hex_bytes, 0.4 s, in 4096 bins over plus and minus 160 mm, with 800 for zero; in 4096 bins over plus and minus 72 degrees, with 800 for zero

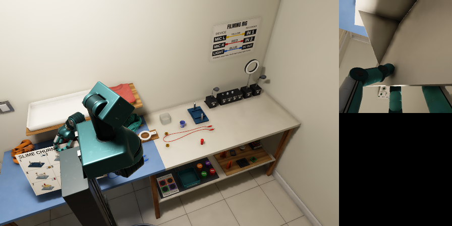R -641 1015 826, -53 74 -42, 36 -26 -90, 0, tips 0 -11 152, 6 4 152, -4 2 151. Base. Camera 2196, -2 68 74, 100 2 0

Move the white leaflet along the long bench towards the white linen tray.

800800800800800800CE980080080080080080080080080045B800800
